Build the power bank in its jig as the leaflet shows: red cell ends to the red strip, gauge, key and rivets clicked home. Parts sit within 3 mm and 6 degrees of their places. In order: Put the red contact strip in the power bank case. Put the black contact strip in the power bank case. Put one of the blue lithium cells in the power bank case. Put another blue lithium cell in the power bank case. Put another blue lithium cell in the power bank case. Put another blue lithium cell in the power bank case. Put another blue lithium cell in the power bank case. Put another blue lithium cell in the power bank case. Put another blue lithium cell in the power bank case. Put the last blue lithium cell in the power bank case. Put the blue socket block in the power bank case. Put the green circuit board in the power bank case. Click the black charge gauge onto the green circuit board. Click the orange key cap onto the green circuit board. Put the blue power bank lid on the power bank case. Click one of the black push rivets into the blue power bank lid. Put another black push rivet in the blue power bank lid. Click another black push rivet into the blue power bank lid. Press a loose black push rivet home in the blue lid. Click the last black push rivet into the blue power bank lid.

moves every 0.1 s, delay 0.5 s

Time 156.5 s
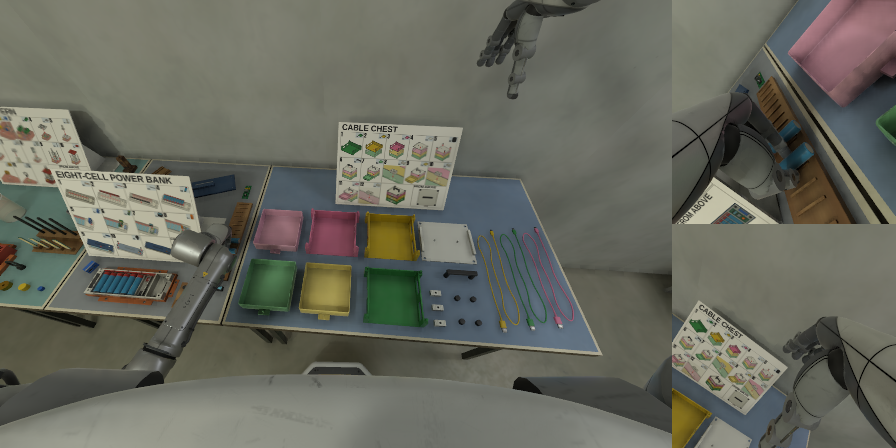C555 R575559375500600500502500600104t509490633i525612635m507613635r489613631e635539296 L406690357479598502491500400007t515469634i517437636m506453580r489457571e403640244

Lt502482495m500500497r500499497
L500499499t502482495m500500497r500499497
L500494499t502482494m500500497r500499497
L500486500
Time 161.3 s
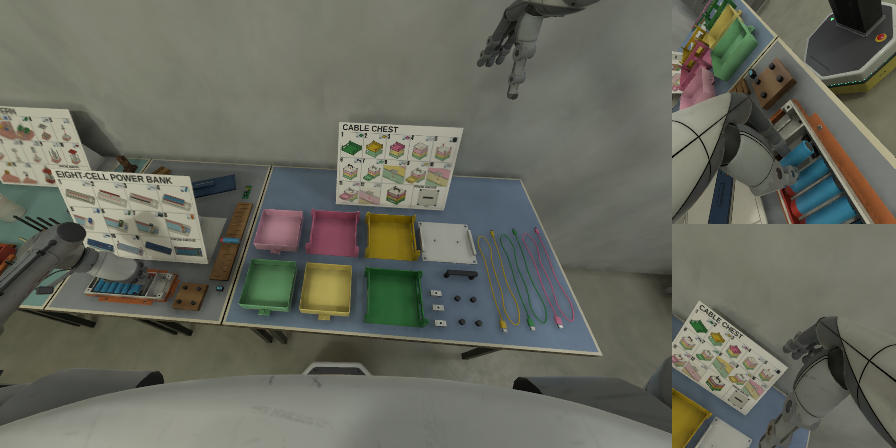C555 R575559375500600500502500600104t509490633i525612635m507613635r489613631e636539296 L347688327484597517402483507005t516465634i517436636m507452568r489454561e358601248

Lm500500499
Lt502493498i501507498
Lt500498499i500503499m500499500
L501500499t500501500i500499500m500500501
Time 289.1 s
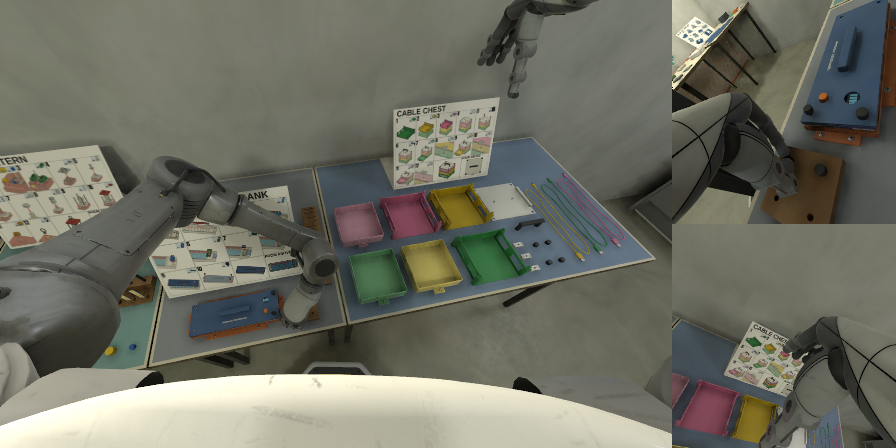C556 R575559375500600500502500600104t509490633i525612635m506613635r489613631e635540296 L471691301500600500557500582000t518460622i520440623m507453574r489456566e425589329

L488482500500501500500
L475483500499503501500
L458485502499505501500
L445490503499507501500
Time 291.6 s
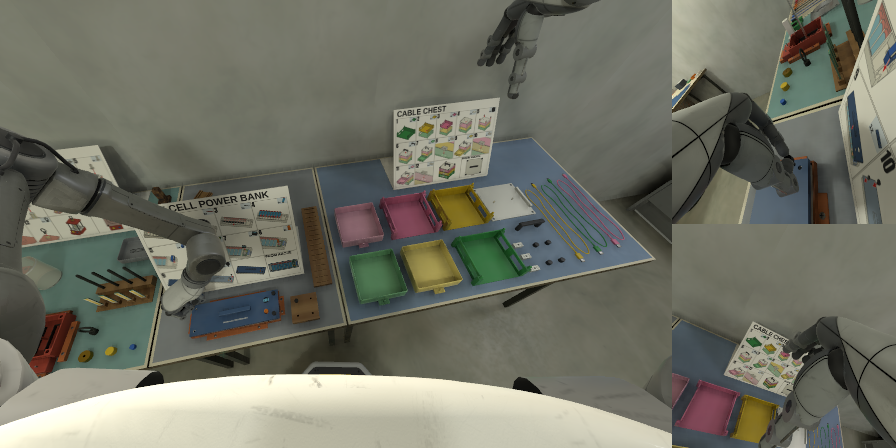C556 R575559375500600500502500600104t509490633i525612635m506613635r489613631e635540296 L397682306495600496581507558000t518460622i520439623m507452572r489455563e380562317

hold
L499502499501500501500
L499507499
L499509499500500501500
L499508499500500501500
L500504499
L500501499
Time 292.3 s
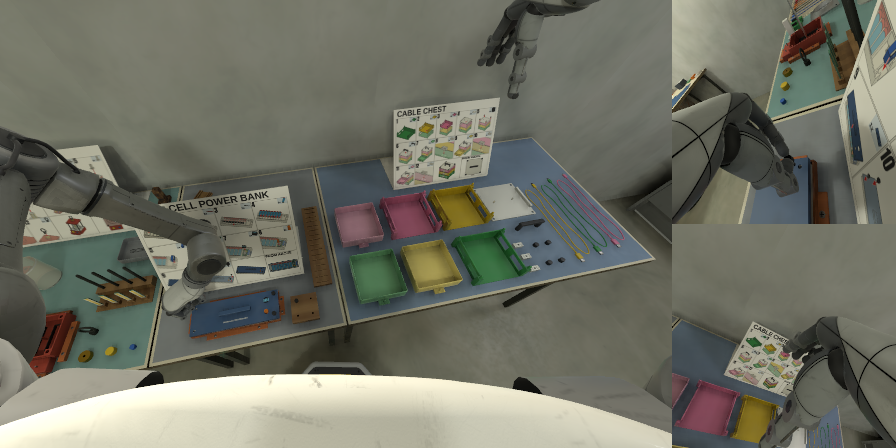C556 R575559375500600500502500600104t509490633i525612635m506613635r489613631e635540296 L397682306495600496581507558000t518460622i520439623m507452572r489455563e380563317

L500500499
hold
hold
hold
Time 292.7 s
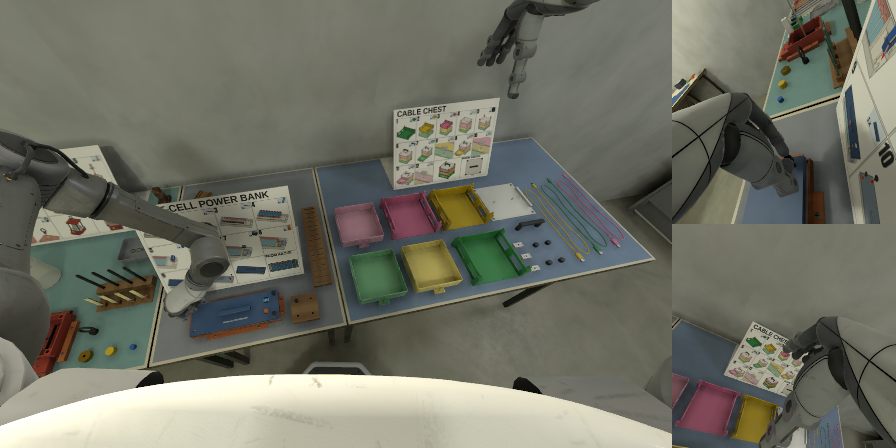C556 R575559375500600500502500600104t509490633i525612635m506613635r489613631e635540296 L397686306493600496581508558000t518460622i520439623m507452572r489455563e381566317

L500503499t500494497i500505498
L500506499t501491497i501508497m500500498r500499499
L500508499t501491497m500500497r500499498
L500508499t501491497
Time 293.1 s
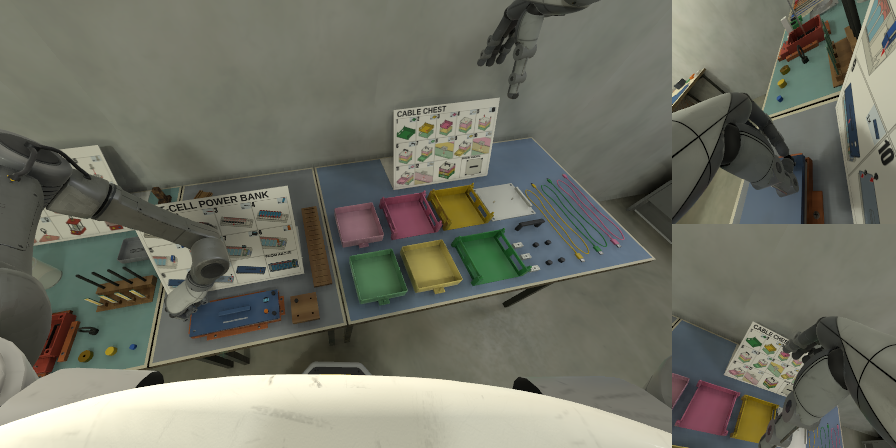C556 R575559375500600500502500600104t509490633i525612635m506613635r489613631e635540296 L397686306493600497581508558000t518460622i520439623m507452572r489455563e381566317

L500510499t501491497m500499498r500499498
L500511500t501491497
Lt501492498i502509497
Lt500496500i501505499m500501501r500500501
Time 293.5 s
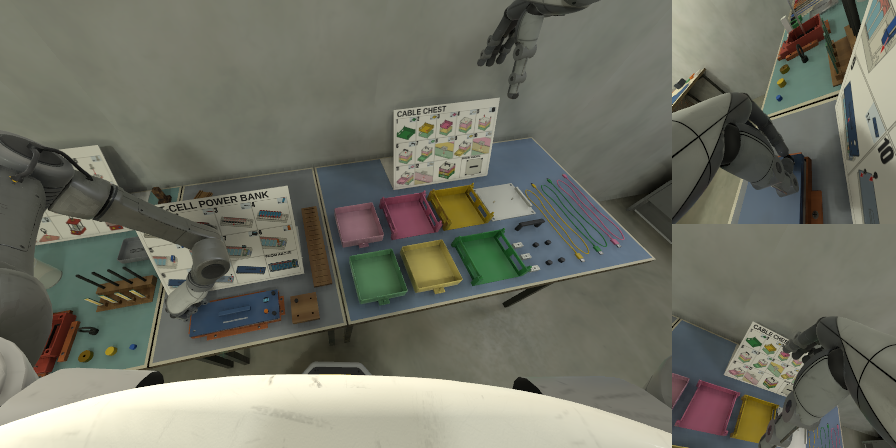C555 R575559375500600500502500600104t509490633i525612635m506613635r489613631e635540296 L397687306493600496581508558000t518460622i519439623m507452571r489455563e382567317

L499508500m500501503r500501503
hold
L499506500t500497500i500504500
L499502500t500499500i500501500m500500499r500500499
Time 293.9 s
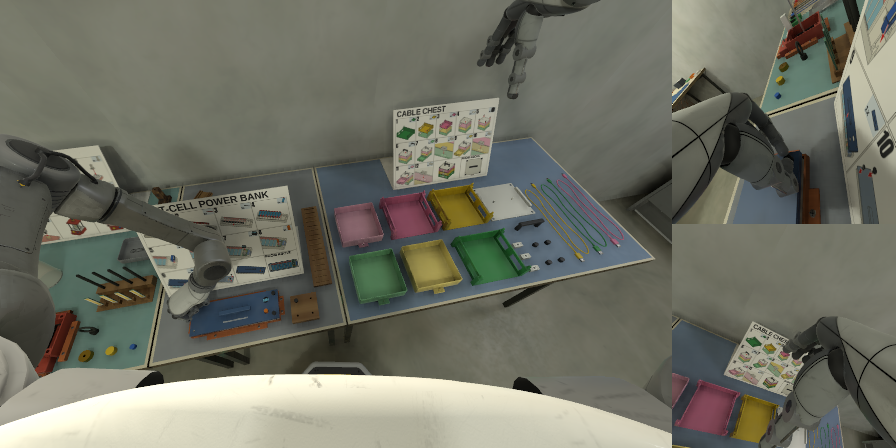C555 R575559375500600500502500600104t509490633i525612635m506613635r489613631e635540296 L396689306492600496581508558000t518460621i519439623m507451568r489453560e382569318

L499498500t500501500i500499500m500500498r500499498
L499497500
Lt500502500i500499500
Lt499504500i499496500m500501504r500501503
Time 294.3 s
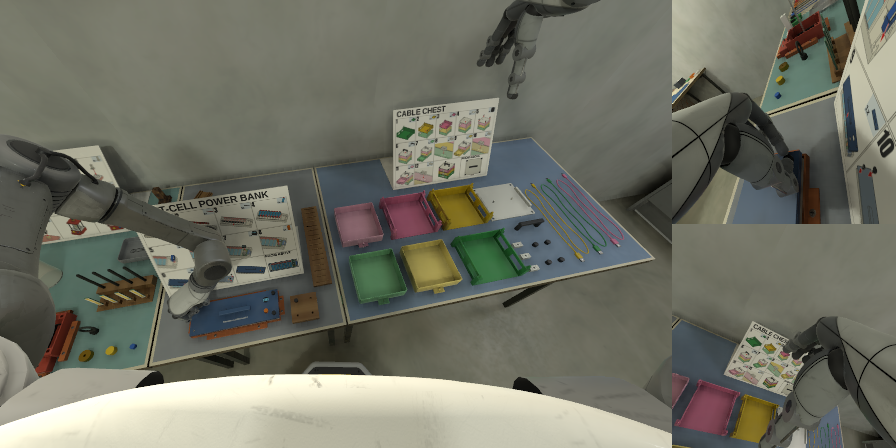C555 R575559375500600500502500600104t509490633i525612635m506613635r489613631e635540296 L396689306492600497581508558000t518460621i520439622m507452571r489454563e382569318

Lt499505501i499495501m500500506r500501505
Li499495501m499500507r500501506
Lm499500506r500501505
L500498499m500500502r500502504
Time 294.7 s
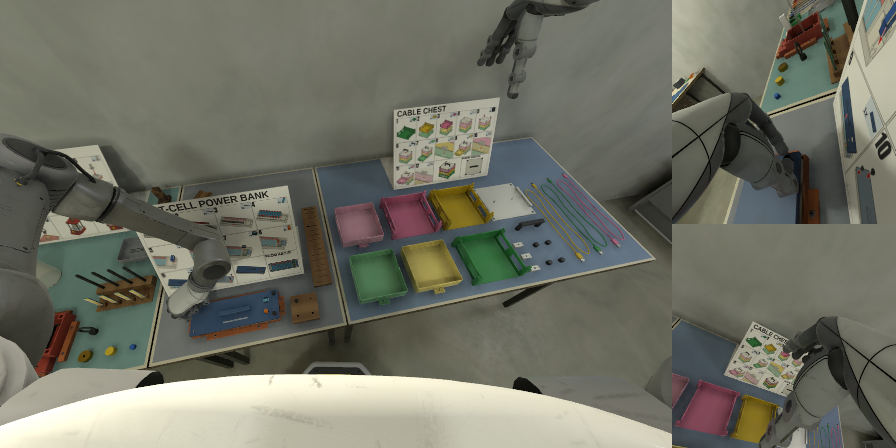C556 R575559375500600500502500600104t509490633i525612635m506613635r489613631e635540296 L397689306493600497581508558000t518460621i519439623m507452569r489454561e382568317

L500491499m500500502r500501503
L502484499m500500502r500501502
L510481498
L522481497501500499500m500500502
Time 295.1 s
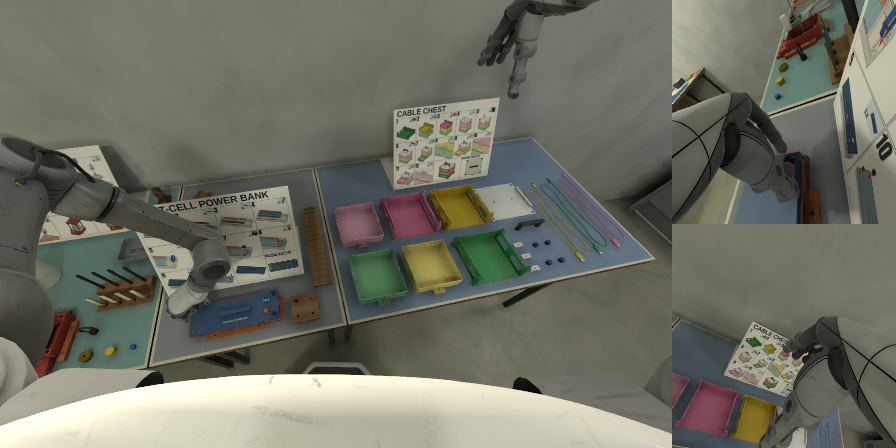C555 R575559375500600500502500600104t509490633i525612635m506613635r489613631e635540296 L397688306493600497581508558006t517465622i518433623m507453575r489455566e382568317

L538485497m500500501
L551490496500500498500
L558495496501500498500e536512521
L560498495501500498500
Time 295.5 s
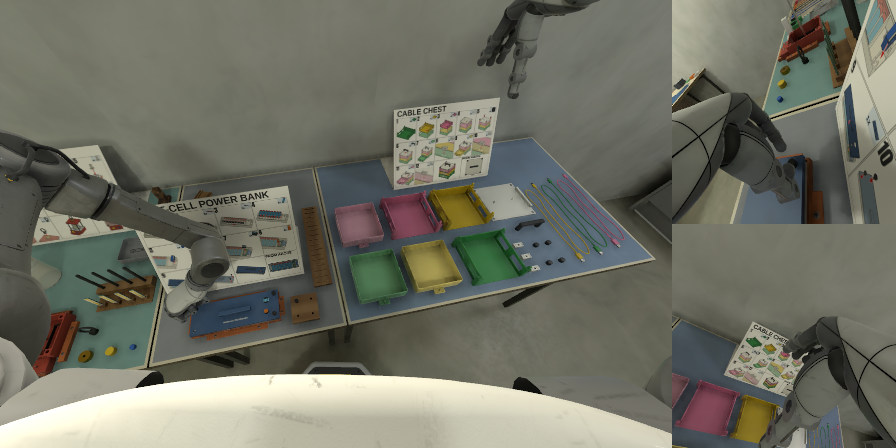C556 R575559375500600500502500600104t509490633i525612635m506613635r489613631e635540295 L397685306493600497581508558007t517466622i518432624m507453579r489456571e381565317

L560499495501500498500
L558500494501500498500
L554502495501500497500
L547503496
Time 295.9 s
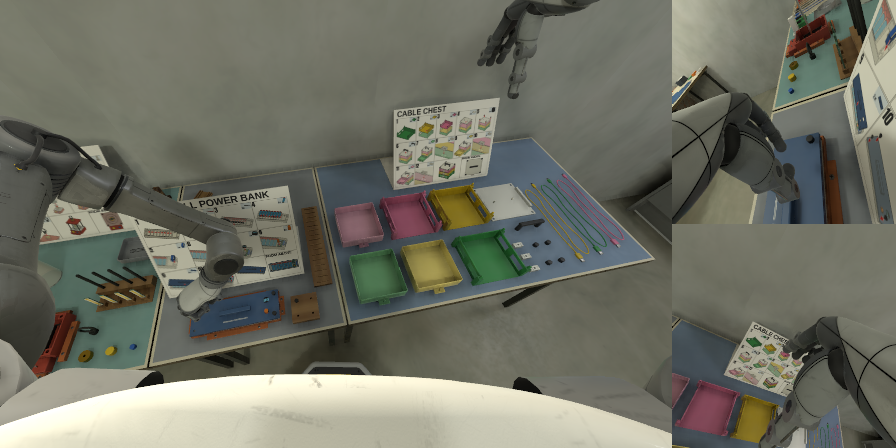C555 R575559375500600500502500600104t509490633i525612635m506613635r489613631e635540296 L412678305495600498582506558007t517466622i518432624m507453580r489457571e387564322

L535503496500500498500
L523504497
L511503498
hold
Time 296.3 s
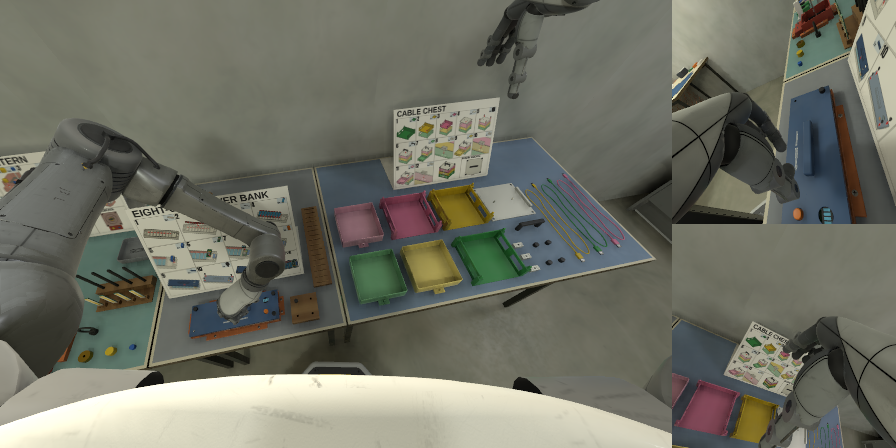C556 R575559375500600500502500600104t509490633i525612635m506613635r489613631e635540295 L438678303497600499582503558007t517466622i518432624m507453580r489457571e404571329

L498500500501500499500
hold
L499499499
Lt500498500i500502500
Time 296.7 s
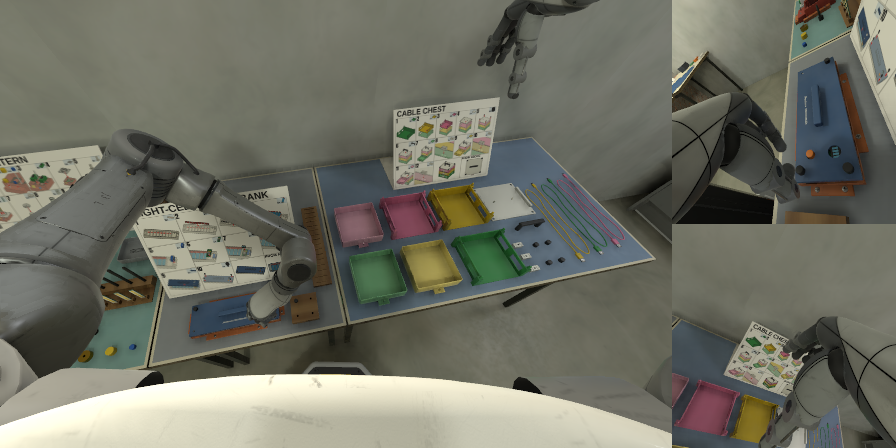C556 R575559375500600500502500600104t509490633i525612635m506613635r489613631e635540295 L454680301499600500582501558007t517466622i518432624m507453580r489457571e416577331

L499502499t501495500i501505500
L498506500t501495500
L497506499t501495500i500505500
L498505499500500499500t501495500i500505500
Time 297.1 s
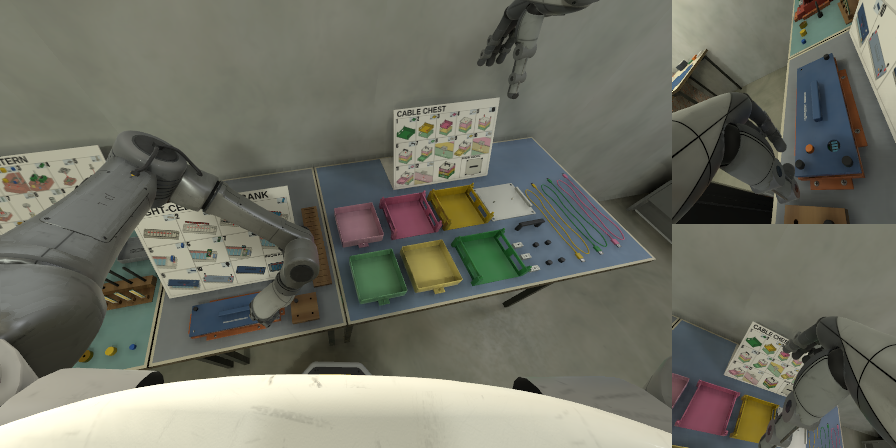C556 R575559375500600500502500600104t509490633i525612635m506613635r489613631e635540296 L455680301500600500582500558007t517466622i518432624m507453580r489457571e417578331

L499505499t501495500i500505500
L499505499t501495500i501505500
L499506499i501505500
L499507499t500496498i500504498
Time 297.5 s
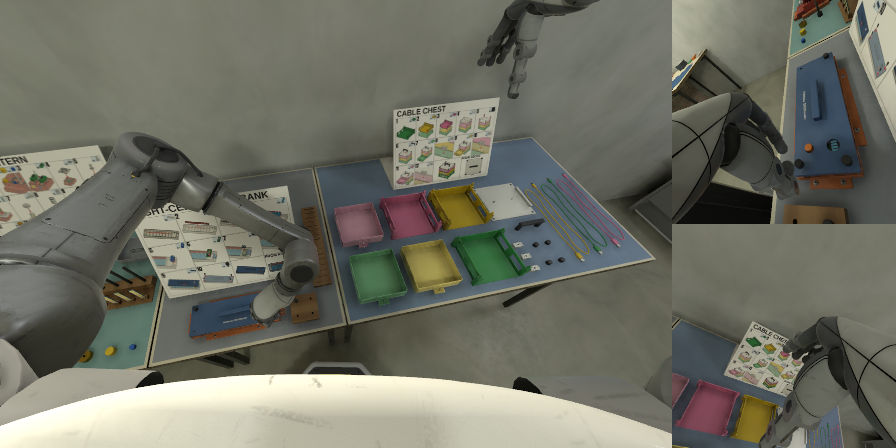C556 R575559375500600500502500600104t509490633i525612635m506613635r489613631e635540296 L455681302500600500582500558001t518462622i519436624m507453580r489457571e417578331

L500508498t501492497i501508496m500500497r500499497
L500507498500500500500t501496499i501504498r500500497
L499507498m500500496r500500497
L499508498t501495498i501504498m500500497r500500497
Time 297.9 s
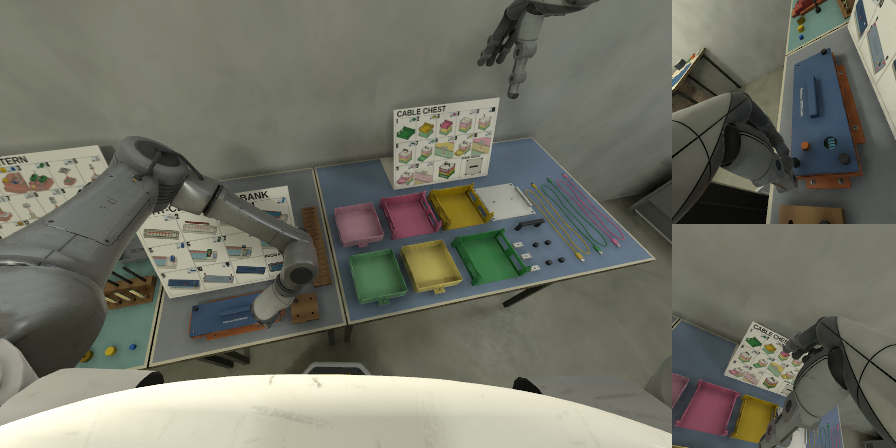C556 R575559375500600500502500600104t509490633i525612635m506613635r489613631e635540296 L455684302500600500582500558000t519456623i519441624m507453580r489457571e417580331

L499510498t501490496i501508496m500500497
L499512499t501487495i501511495m500500497r500500497
Lt501487496m500500497r500499497
Lt501488496m500500497r500499497
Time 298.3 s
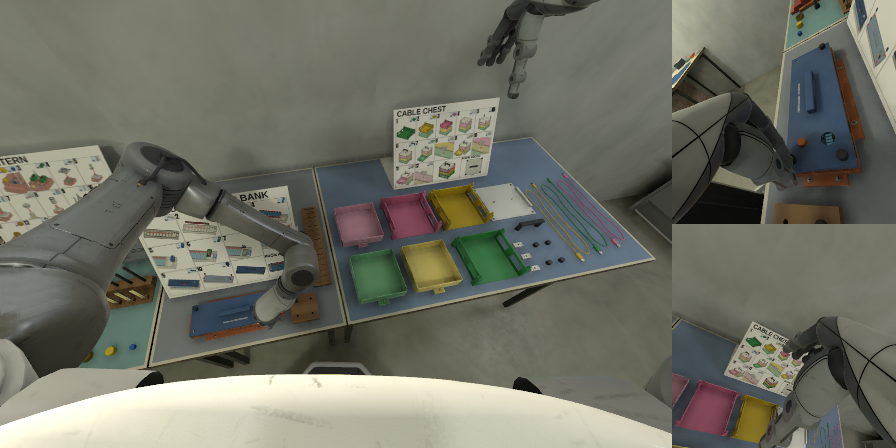C556 R575559375500600500502500600104t509490633i525612635m506613635r489613631e635540296 L455687301500600500582500558000t519455622i520444623m507453578r489456569e417582330

Lt501488497m500500497r500499497
Lt501488497m500500497r500499498
Lt501488497m500499498r500499498
Lt501488497
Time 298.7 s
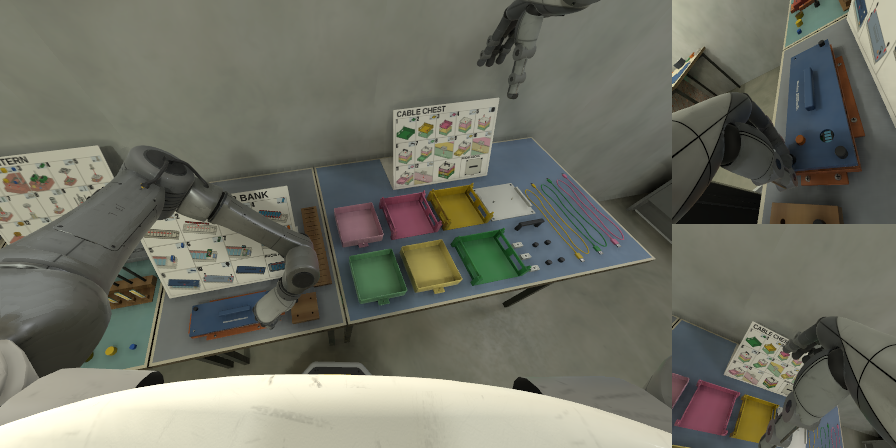C555 R575559375500600500502500600104t509490633i525612635m506613635r489613631e635540296 L455689301500600500582500558000t519455621i520444621m507453574r489456565e418584330

L498501499t500494498i501505498m500500502r500500502
L498493500t499504500i499495501m500503505r500501506
L499486500t498511501i498489502m500501506r500501508
L502479500500498500500t498511501i498489501m500500505r500501506
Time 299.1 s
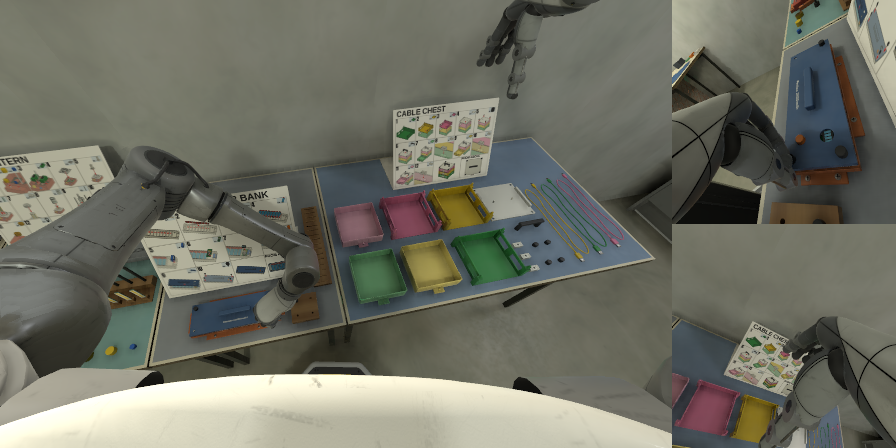C555 R575559375500600500502500600104t509490633i525612635m506613635r489613631e635540296 L455689302500600500582500558000t519455621i520444621m507453570r489455561e418584330

L511478506500492500500i499493501m500500503r500501505
L521480515500485500500m500500502
L527491521499480500500m500500502
L528503522500479500500m500500502
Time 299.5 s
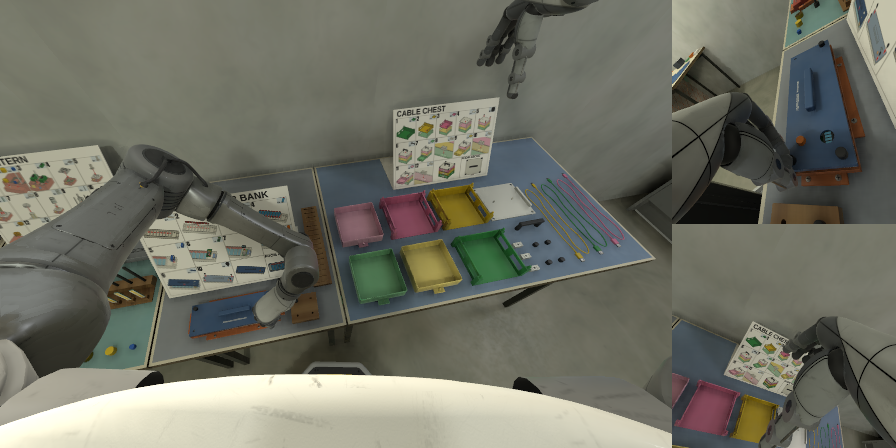C556 R575559375500600500502500600104t509490633i525612635m506613635r489613631e635540296 L455687301500600500582500558000t519456621i520443622m507454571r489455563e417583330

L520511515500485499500m499500502
L510513507500492499500m499499502
L503509502
hold
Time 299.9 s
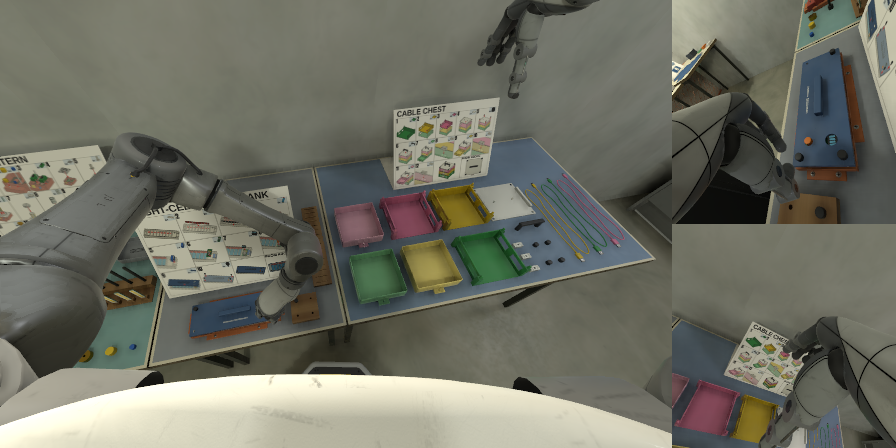C555 R575559375500600500502500600104t509490633i525612635m506613635r489613631e635540296 L460679305500600500574500567007t517466622i518432624m507454576r489456571e417578332

hold
hold
hold
hold
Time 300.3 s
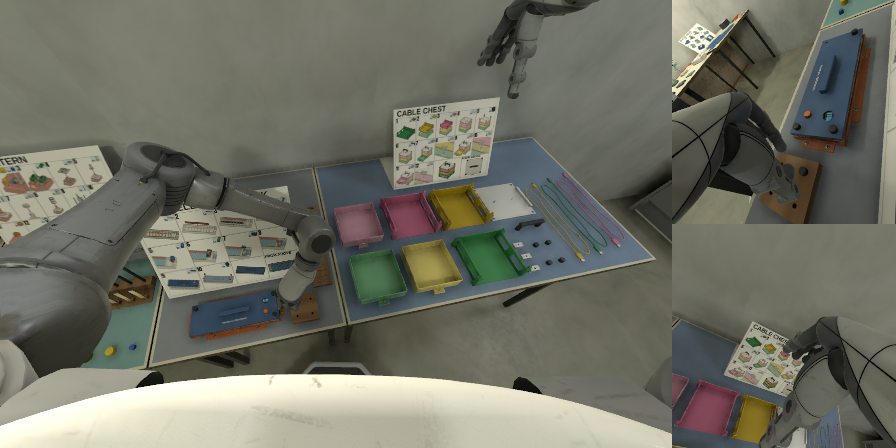C556 R575559375500600500502500600104t509490633i525612635m506613635r489613631e635540295 L469682311500600499557501582007t517466622i518432624m507454579r489456571e420583330

hold
L498499499
hold
hold
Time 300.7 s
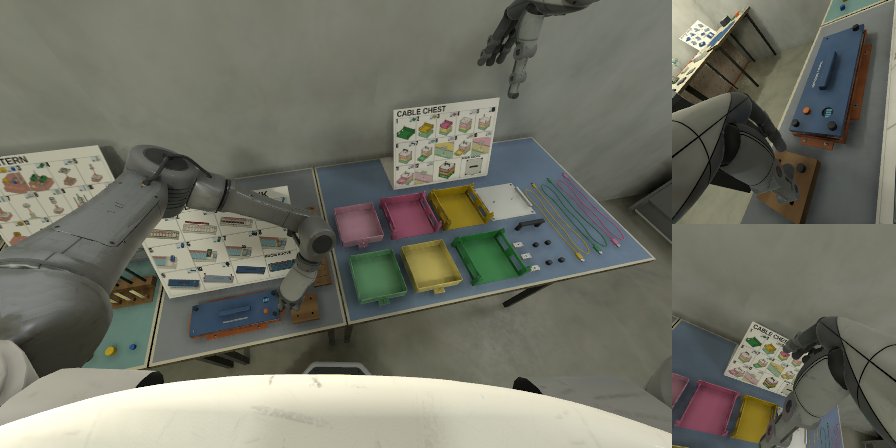C556 R575559375500600500502500600104t509490633i525612635m506613635r489613631e635540295 L469683312500600500557500582008t517466622i518431624m506453579r489456571e420583330

L499500499
hold
L499504499
L500510499501500500500
L500514499
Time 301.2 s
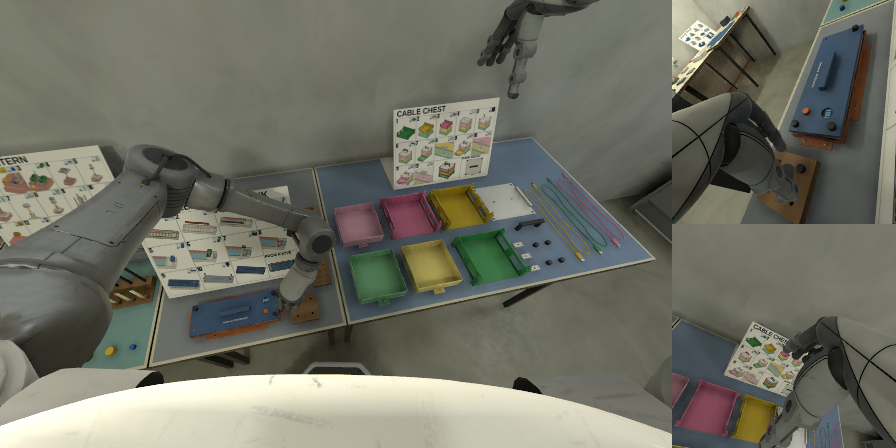C556 R575559375500600500502500600104t509490633i525612635m506613635r489613631e635540295 L469683312500600500557500582008t517466622i518431624m506453579r489456571e420583330

L500515499
L499513499
L499510499
L499506499
L499503499
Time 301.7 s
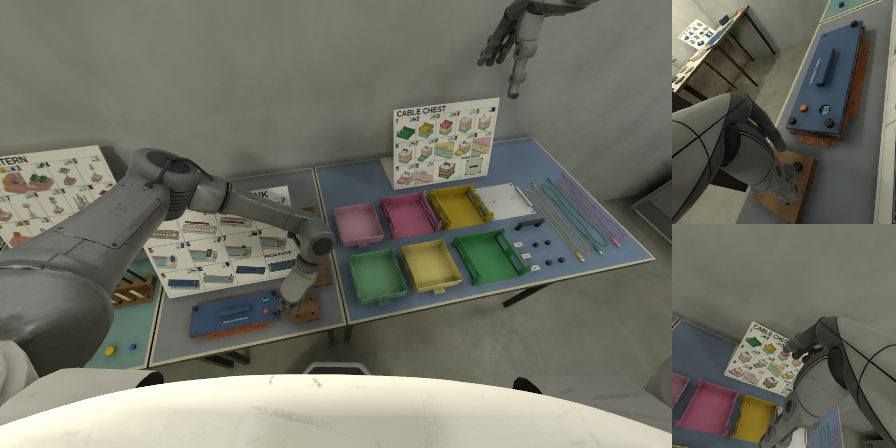C556 R575559375500600500502500600104t509490633i525612635m506613635r489613631e635540295 L469686312500600500557500582008t517466622i518431624m506453579r489456571e420585330

hold
hold
hold
L499499499t500497500i500504500
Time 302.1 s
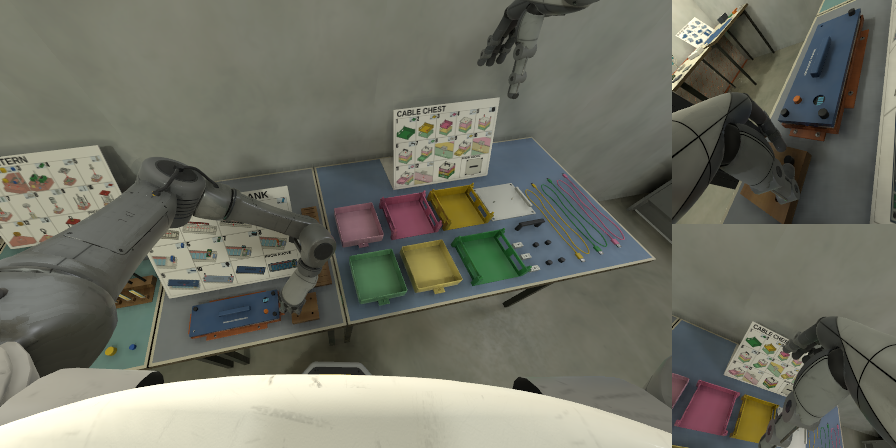C556 R575559375500600500502500600104t509490633i525612635m506613635r489613631e635540295 L469691312500600500557500582008t517466622i518431624m506453579r489456571e422588328

L499498499t501495500i501505500
Lt501495500i501506500
Lt501495500i501506500
Lt501495500i500506500
Lt501495500i500506500
Lt500498499i500503498r500500499
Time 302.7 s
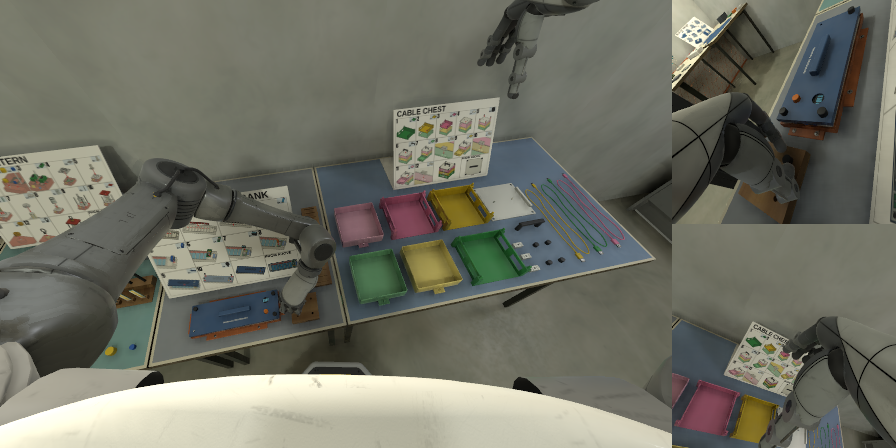C556 R575559375500600500502500600104t509490633i525612635m506613635r489613631e635540295 L469692312500600500557500582007t517466622i518432624m506453579r489456571e422589328

Lt500496498i501504497m500500497r500500497
L499499499t500496498
L499493499t501494498i501505498m500500497r500500497
L499487499m500500497r500500497
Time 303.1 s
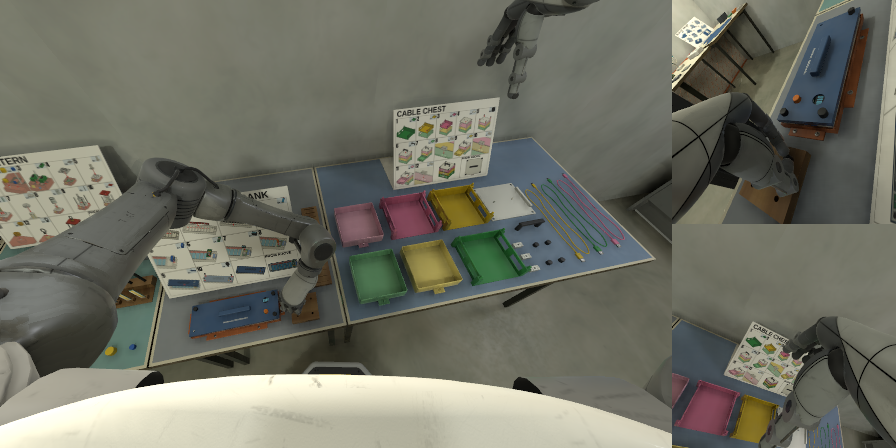C556 R575559375500600500502500600104t509490633i525612635m506613635r489613631e635540295 L469691312500600500557500582000t518460623i519439625m506453579r489456571e422589328

L500484499
L498483499m500500497r500499497e498487505
L489482496
L478482493499500500500
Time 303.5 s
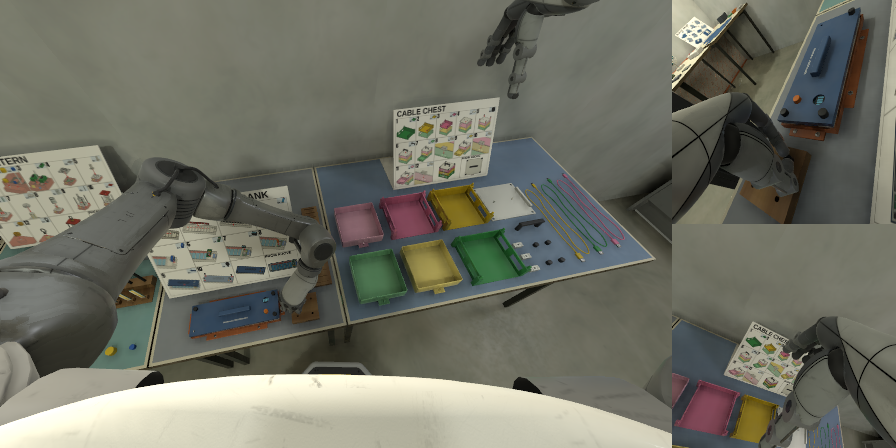C556 R575559375500600500502500600104t509490633i525612635m506613635r489613631e635540295 L469691312500600500557500582000t518460623i519440624m506453577r489456568e422589328

L462486488499500501500m500499499
L449490484499500501500
L442494481498500501500
L440497480
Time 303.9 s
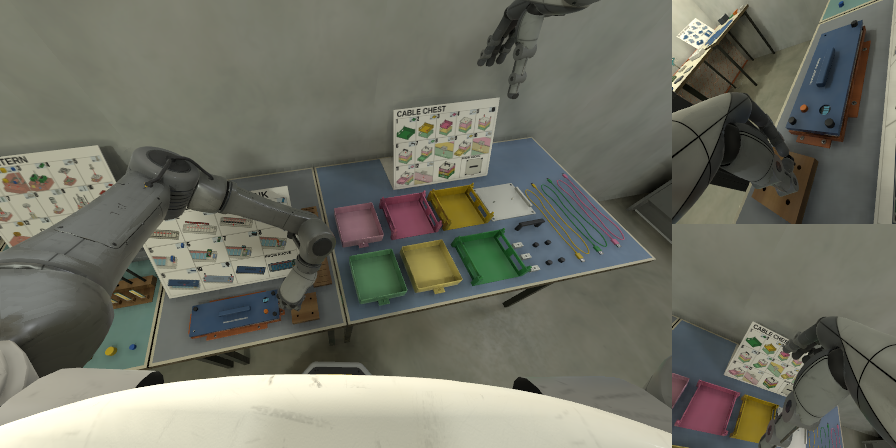C556 R575559375500600500502500600104t509490633i525612635m506613635r489613631e635540295 L468684312500600501557499582000t518460623i519439624m507453573r489456565e420584330

L441498481498500501500
L441499481498500502500
L443501481498500502500
L444502481498500502500e467488478
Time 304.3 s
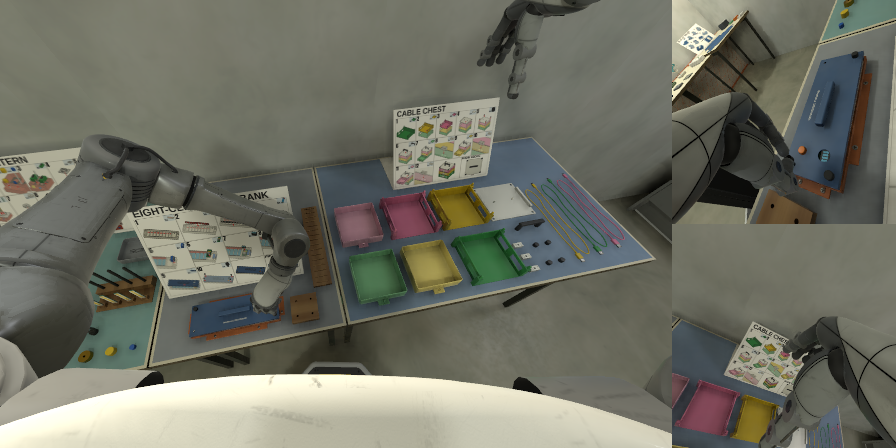C556 R575559375500600500502500600104t509490633i525612635m506613635r489613631e635540295 L451679306499600500557500582000t518460623i519439624m507452572r489455564e407577328

L447503482e473488480
L453505485499500501500
L466507489499500501500
L478508493
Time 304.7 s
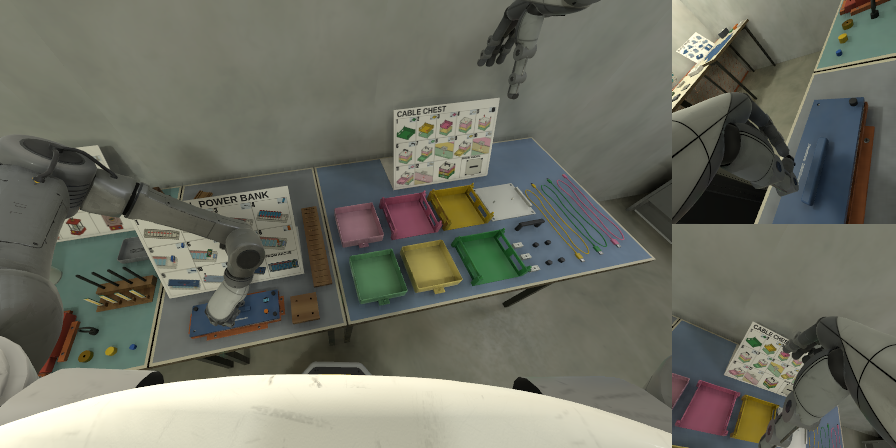C556 R575559375500600500502500600104t509490633i525612635m506613635r489613631e635540295 L425678299498600497557503582000t518460623i519439624m507452572r489455564e387571320

L490506496
hold
hold
hold
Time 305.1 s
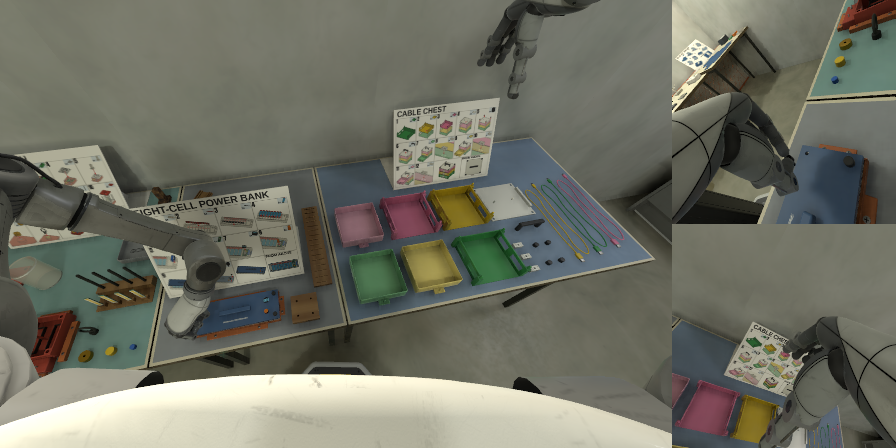C555 R575559375500600500502500600104t509490633i525612635m506613635r489613631e636540296 L404680292497600495557506582000t518460623i519439624m507452572r489455564e374566311

L500499499
hold
L500499499
L501499499
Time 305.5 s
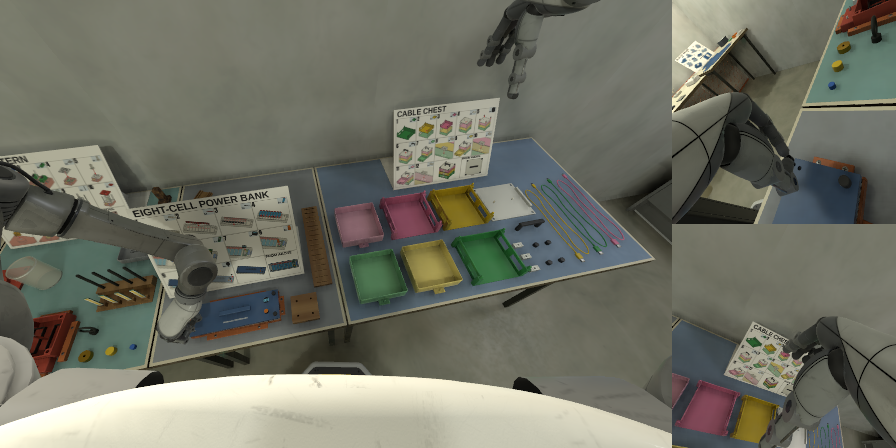C556 R575559375500600500502500600104t509490633i525612635m506613635r489613631e635540296 L400683291496600495557506582000t518460623i519439624m507452572r489455564e371566308

hold
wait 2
L500504499500500501500
L500509500501500502500
L500509500501500502500
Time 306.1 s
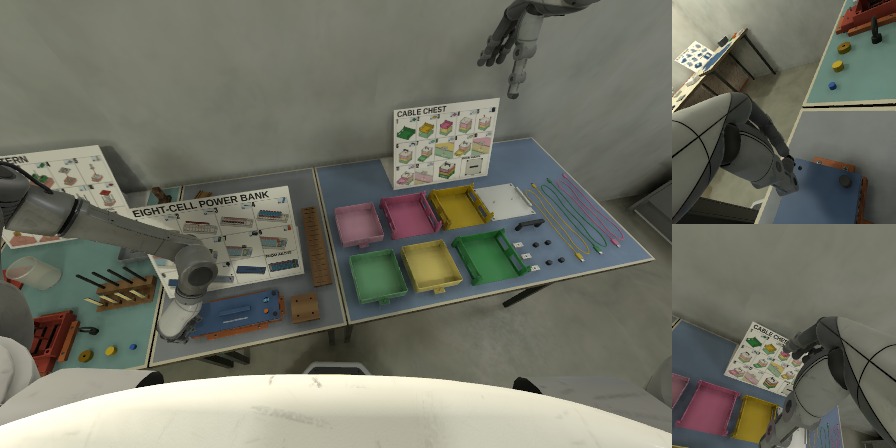C556 R575559375500600500502500600104t509490633i525612635m506613635r489613631e635540296 L400682291496600495557506582000t518460623i519439624m507452572r489455564e371566308

L500506499
L500503499
hold
hold
hold
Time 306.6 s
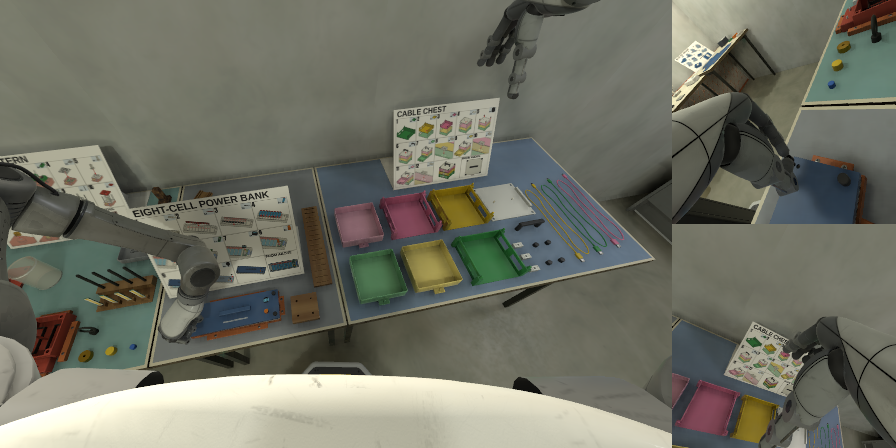C555 R575559375500600500502500600104t509490633i525612635m506613635r489613631e635540296 L400684291495600496557507582000t518460623i519439624m507452572r489455564e373568309

L500503499t501493498i501506498
L500506499t501490496i501509496m500500499r500499499
L500508499t501488495i502511495m500500498r500499498
L500509499t501488496i502511495m500499497r500499498
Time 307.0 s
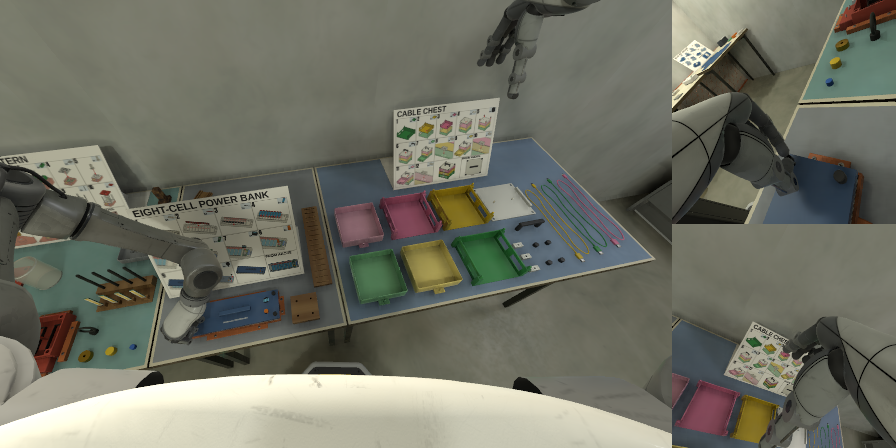C555 R575559375500600500502500600104t509490633i525612635m506613635r489613631e635540296 L400686291494600496557507582000t518460623i519439624m507452572r489455564e373569309

L500510500t501489496r500499498
L499510500t501489496
L499509500
hold
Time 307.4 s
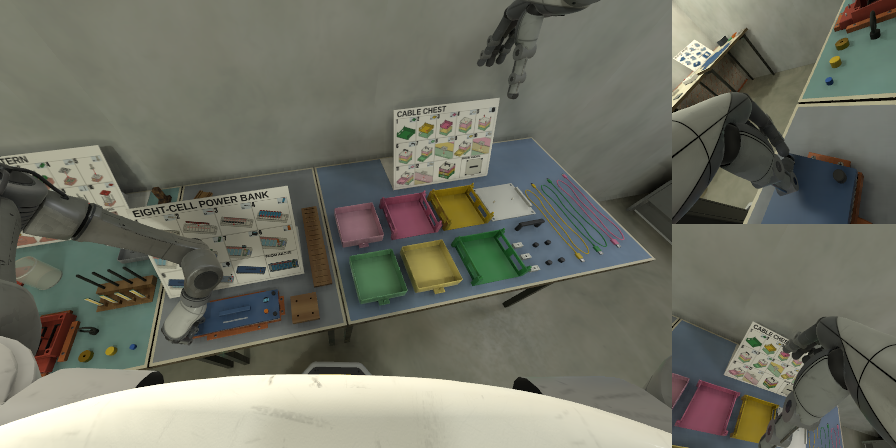C555 R575559375500600500502500600104t509490633i525612635m506613635r489613631e635540296 L400687291494600496557507582000t518459623i519439624m507452572r489455564e373570309

hold
L499502500t501492498i501509497m500500499r500500499
L499498499t500497499i500503499r500500499
L499497499t500500499i500500499m500500501r500500501
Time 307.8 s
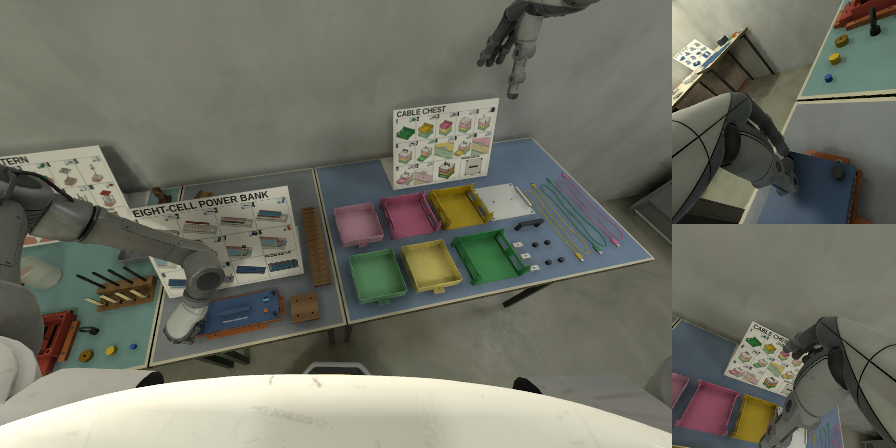C555 R575559375500600500502500600104t509490633i525612635m506613635r489613631e635540296 L400689291494600496557507582000t518459622i520439624m507451569r489453561e374572310

Lt500501499i500499499m500500501r500500501
Lt500501500i500498500
Lt500502500
Lt499505500i499495500m500501505r500502504
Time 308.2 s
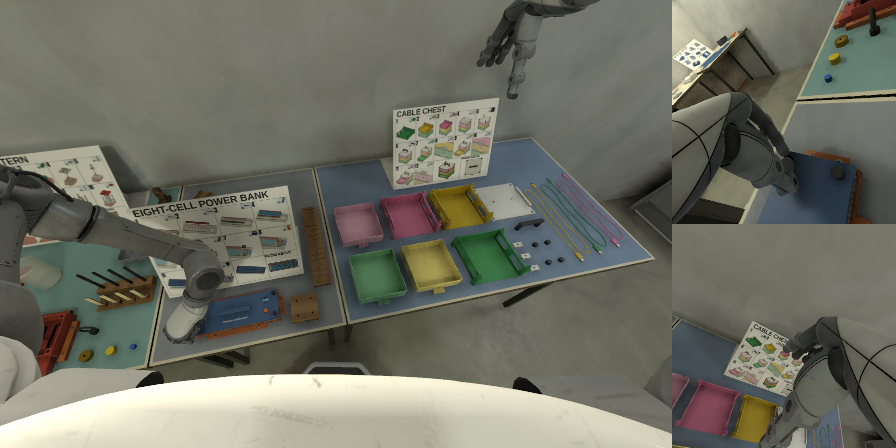C555 R575559375500600500502500600104t509490633i525612635m506613635r489613631e635540296 L400689291494600496557507582000t518459622i520439624m507451568r489453560e374572309

Lt499506500i499495500m500502508r500501506
Li499496500m500501508r500501506
L500499499m500500502r500501505
L500492499t499504500i499496500m500500502r500502504
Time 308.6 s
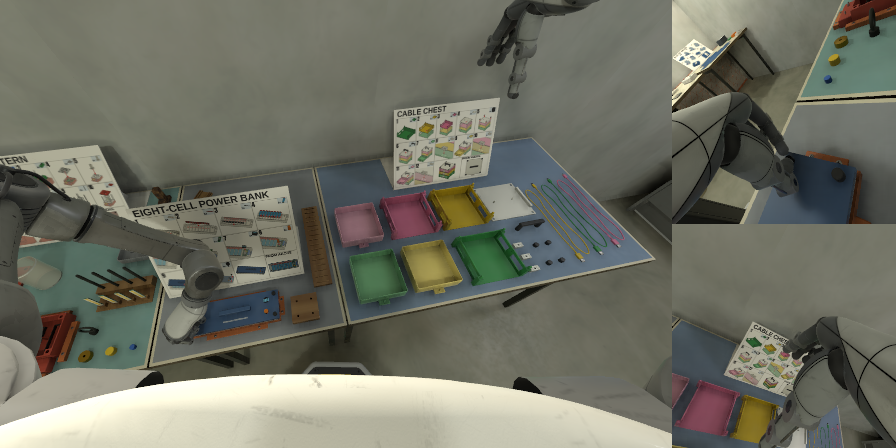C556 R575559375500600500502500600104t509490633i525612635m506613635r489613631e635540296 L400688291494600496557507582000t518460622i519438623m507451569r489453561e374571309

L500484498t499507500i499493500m500500502
L501475492t499510500i499491500
L503470484501500499500t498511501i499490500m500500502
L504467477502500498500t499509501i499492500
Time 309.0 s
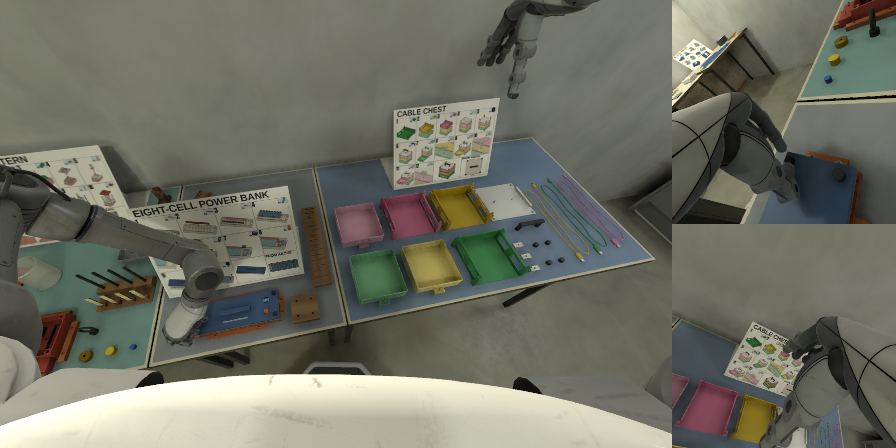C556 R575559375500600500502500600104t509490633i525612635m506613635r489613631e635540296 L400688291494600496557507582007t517466622i518432624m507453577r489455568e374571309

L504466473502500497500e487475490
L504468473501500497500
L505471476501500498500
L504478481
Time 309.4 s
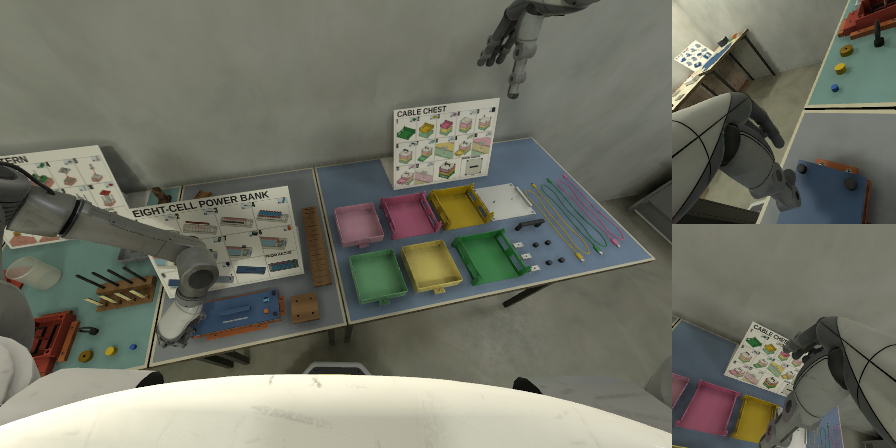C556 R575559375500600500502500600104t509490633i525612635m506613635r489613631e635540296 L400680289494600496557506582020t516475622i517424624m507453579r489457571e371566308

L502486487500499499500
L501493493
hold
hold
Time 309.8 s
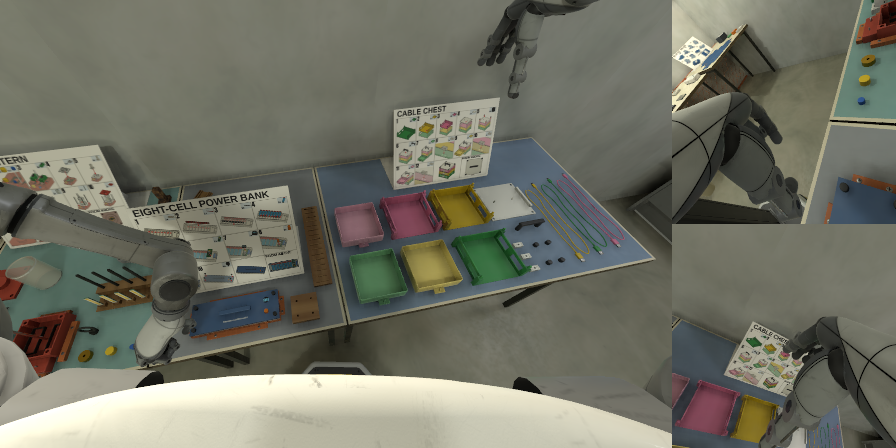C555 R575559375500600500502500600104t509490633i525612635m506613635r489613631e635540296 L402666278499600500557501582030t514482623i516417624m507453580r489457571e365556303

hold
hold
hold
hold
